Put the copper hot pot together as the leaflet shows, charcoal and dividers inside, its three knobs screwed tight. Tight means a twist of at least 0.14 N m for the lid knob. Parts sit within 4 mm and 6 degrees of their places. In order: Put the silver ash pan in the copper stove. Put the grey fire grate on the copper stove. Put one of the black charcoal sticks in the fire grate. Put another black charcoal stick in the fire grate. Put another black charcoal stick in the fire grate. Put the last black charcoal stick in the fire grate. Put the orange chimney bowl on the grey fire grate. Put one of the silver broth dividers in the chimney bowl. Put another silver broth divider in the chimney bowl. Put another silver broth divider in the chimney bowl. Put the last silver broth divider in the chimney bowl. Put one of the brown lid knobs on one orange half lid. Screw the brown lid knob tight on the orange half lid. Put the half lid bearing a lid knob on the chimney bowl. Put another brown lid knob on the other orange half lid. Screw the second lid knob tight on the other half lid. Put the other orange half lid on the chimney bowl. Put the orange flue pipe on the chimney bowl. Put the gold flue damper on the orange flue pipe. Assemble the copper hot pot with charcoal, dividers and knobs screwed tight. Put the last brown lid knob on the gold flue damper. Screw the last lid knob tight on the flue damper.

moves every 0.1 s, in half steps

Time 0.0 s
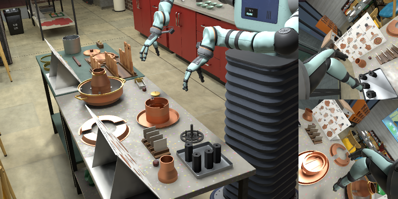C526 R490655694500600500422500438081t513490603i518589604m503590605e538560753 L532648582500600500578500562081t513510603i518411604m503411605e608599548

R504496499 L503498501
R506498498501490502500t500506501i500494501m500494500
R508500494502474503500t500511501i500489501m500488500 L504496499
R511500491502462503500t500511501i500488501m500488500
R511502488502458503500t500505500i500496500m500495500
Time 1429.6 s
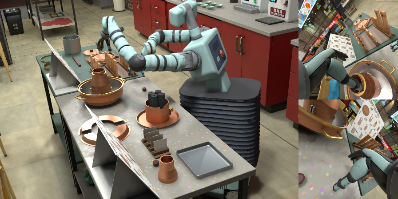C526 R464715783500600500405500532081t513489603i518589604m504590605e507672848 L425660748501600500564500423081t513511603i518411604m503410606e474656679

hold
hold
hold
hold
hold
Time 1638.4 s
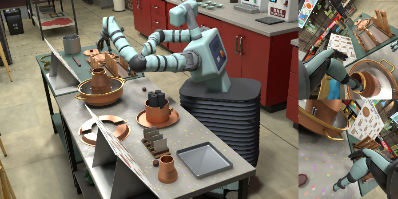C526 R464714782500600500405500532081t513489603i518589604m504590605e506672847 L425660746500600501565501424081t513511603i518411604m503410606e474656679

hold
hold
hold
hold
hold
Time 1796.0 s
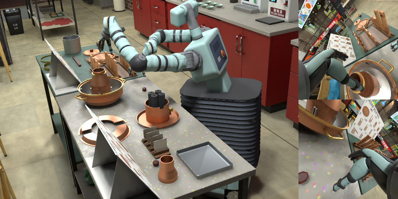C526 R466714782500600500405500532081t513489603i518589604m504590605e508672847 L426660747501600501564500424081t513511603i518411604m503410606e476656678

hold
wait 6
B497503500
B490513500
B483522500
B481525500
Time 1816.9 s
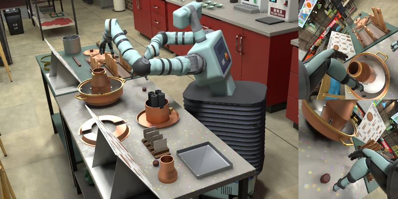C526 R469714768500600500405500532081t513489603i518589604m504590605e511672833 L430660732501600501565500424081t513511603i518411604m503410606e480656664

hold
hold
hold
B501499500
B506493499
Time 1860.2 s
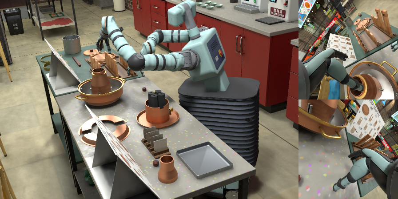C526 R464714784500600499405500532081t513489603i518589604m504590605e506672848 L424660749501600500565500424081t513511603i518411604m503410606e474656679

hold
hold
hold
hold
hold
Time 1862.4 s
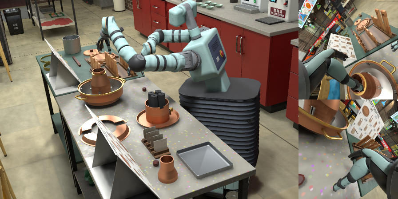C526 R464714783500600500405500532081t513489603i518589604m504590605e506672848 L424660748501600501565500424081t513511603i518411604m503410606e474656679

B485515500
B477523499
B475524499
B481519500
hold
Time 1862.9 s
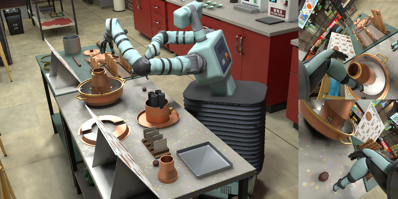C526 R470713768500600501405499532081t513489603i518589604m504590605e512672834 L431660732500600501565501424081t513511603i518411604m503410606e480656666

hold
hold
hold
hold
hold
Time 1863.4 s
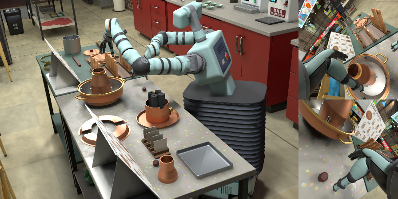C526 R469714769500600500405500532081t513489603i518589604m504590605e512672834 L430660734500600501564500424081t513511603i518411604m503410606e480656666

hold
hold
hold
hold
hold
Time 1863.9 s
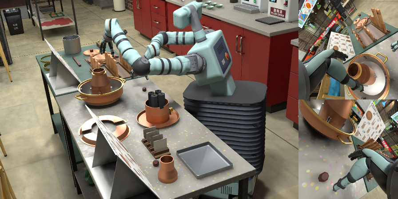C526 R469714770500600500405500532081t513489603i518589604m504590605e512672834 L430660735501600500564500424081t513511603i518411604m503410606e480656666

hold
hold
B501499500
B508491500
B518481499
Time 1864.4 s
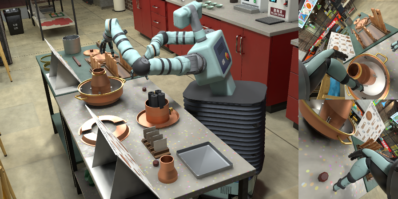C526 R469714770500600500405500532081t513489603i518589604m504590605e511672836 L430660735500600501564500424081t513511603i518411604m503410606e479656668

B524476499
B522478499
B513486500
hold
hold
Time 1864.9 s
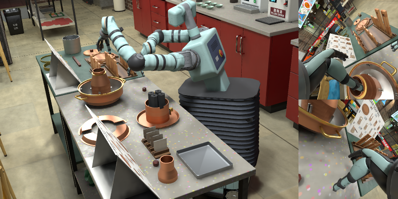C526 R464714784500600499405501532081t513489603i518589604m504590605e507672848 L424660750501600500564499423081t513511603i518411604m503410606e474656679

hold
hold
hold
hold
hold
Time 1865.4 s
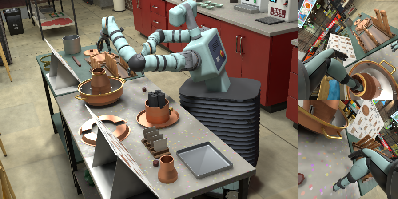C526 R464714784500600500405500533081t513489603i518589604m504590605e507672848 L424661749501600500564500423081t513511603i518411604m503410606e474656680

hold
hold
hold
hold
hold
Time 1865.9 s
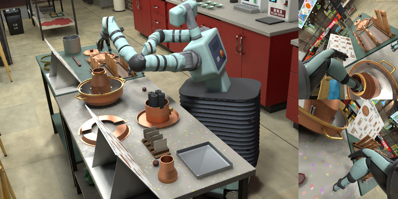C526 R464714783500600500405500532081t513489603i518589604m504590605e507672848 L425660748501600500564500423081t513511603i518411604m503410606e474656679

hold
hold
hold
hold
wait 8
B494506500
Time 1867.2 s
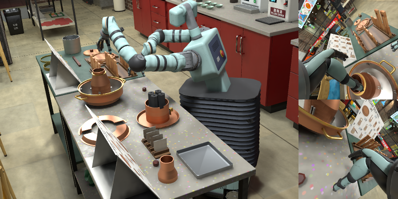C526 R464714783500600500405500532081t513489603i518589604m504590605e507672848 L425660748501600501564500423081t513511603i518411604m503410606e474656679

B484516500
B476523500
B476524501
B483517501
hold
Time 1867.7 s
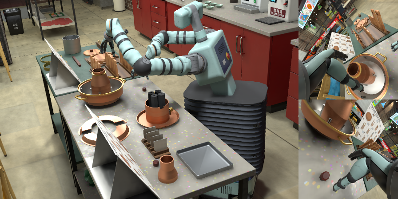C526 R470713769500600501405499532081t513489603i518589604m504590605e512672834 L431659733500600501564501424081t513511603i518411604m503410606e480656666

hold
hold
hold
hold
hold
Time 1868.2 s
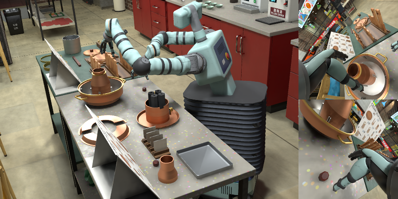C526 R470714769500600500405500532081t513489603i518589604m504590605e512672834 L430660734500600501564500424081t513511603i518411604m503410606e480656666

hold
hold
hold
hold
hold
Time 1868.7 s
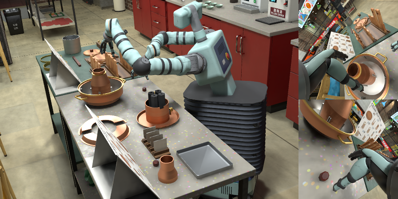C526 R470714769500600500405500532081t513489603i518589604m504590605e512672834 L430660734501600500564500424081t513511603i518411604m503410606e480656666

hold
hold
B505496500
B514487501
B523479501
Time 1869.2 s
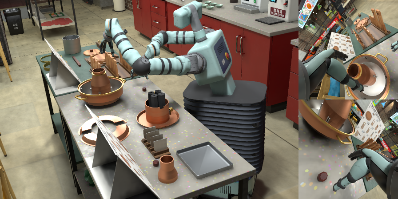C526 R469714771500600501405500532081t513489603i518589604m504590605e511672838 L429660736500600501565501424081t513511603i518411604m503410606e478656669

B526476501
B521481501
B510491500
hold
hold
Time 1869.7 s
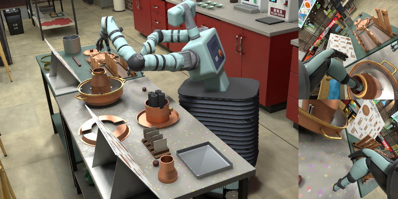C526 R463714783500600500405500532081t513489603i518589604m504590605e505672847 L424660748500600500565500424081t513511603i518411604m503410606e474656679

hold
hold
hold
hold
hold
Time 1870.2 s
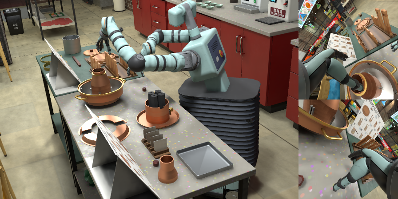C526 R463714783500600500405500532081t513489603i518589604m504590605e506672848 L424660748501600500565500424081t513511603i518411604m503410606e474656679

hold
hold
hold
hold
hold
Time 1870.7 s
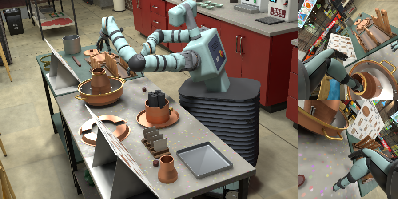C526 R463714783500600500405500532081t513489603i518589604m504590605e506672848 L424660748501600500565500424081t513511603i518411604m503410606e474656679

hold
hold
hold
hold
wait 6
B498502500
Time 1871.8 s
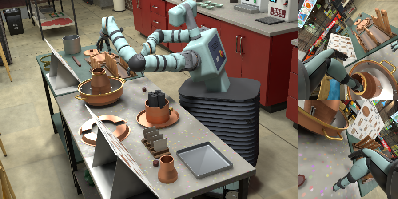C526 R464714783500600500405500532081t513489603i518589604m504590605e506672848 L424660747501600500565500424081t513511603i518411604m503410606e474656679

B490509499
B479518498
B473522498
B475520499
B485513500
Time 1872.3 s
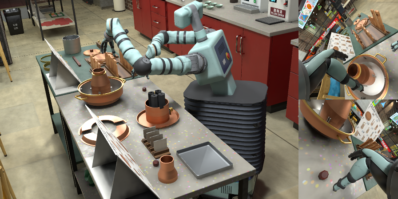C526 R471713769500600501405499532081t513489603i518589604m504590605e512672836 L432659733500600501564501423081t513511603i518411604m503410606e480656667

hold
hold
hold
hold
hold
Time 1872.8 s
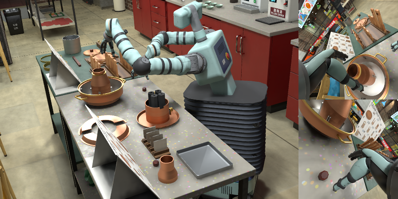C526 R470714770500600500405500532081t513489603i518589604m504590605e513672834 L431660735500600501564500423081t513511603i518411604m503410606e480656666

hold
hold
hold
hold
hold
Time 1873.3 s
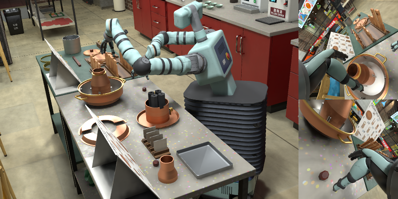C526 R470714770500600500405500533081t513489603i518589604m504590605e513672834 L431660735501600500564500423081t513511603i518411604m503410606e480656666

hold
hold
B501499500
B507494500
B518485500
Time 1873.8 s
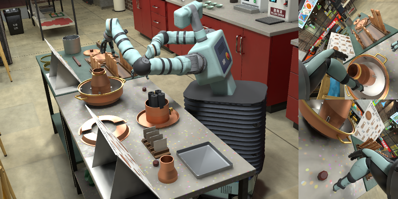C526 R470714771500600500405500532081t513489603i518589604m504590605e512672836 L430660736500600501564501423081t513511603i518411604m503410606e479656668

B525478500
B524479500
B516486500
hold
hold
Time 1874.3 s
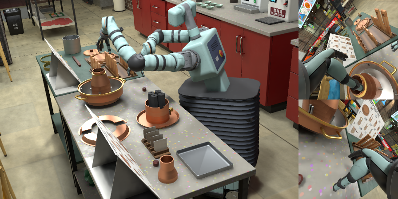C526 R464714783500600500405500532081t513489603i518589604m504590605e506672847 L424660748500600500564500423081t513511603i518411604m503410606e474656679

hold
hold
hold
hold
hold
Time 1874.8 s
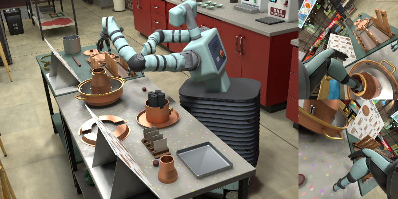C526 R464714783500600500405500533081t513489603i518589604m504590605e507672847 L424661748501600500564500423081t513511603i518411604m503410606e474656679

hold
hold
hold
hold
hold
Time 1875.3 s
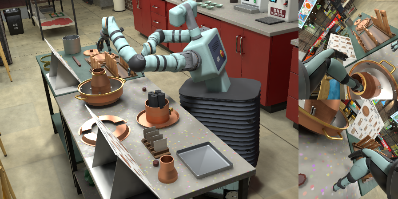C526 R464714783500600500405500532081t513489603i518589604m504590605e507672847 L425660748501600500564500423081t513511603i518411604m503410606e474656679

hold
hold
hold
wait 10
B494506500
B485517500
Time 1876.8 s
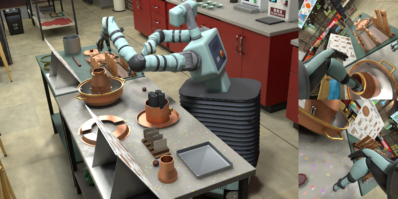C526 R464714782500600500405500532081t513489603i518589604m504590605e507672846 L425660747501600500564500423081t513511603i518411604m503410606e475656677

B478524500
B477525500
B484518500
hold
hold
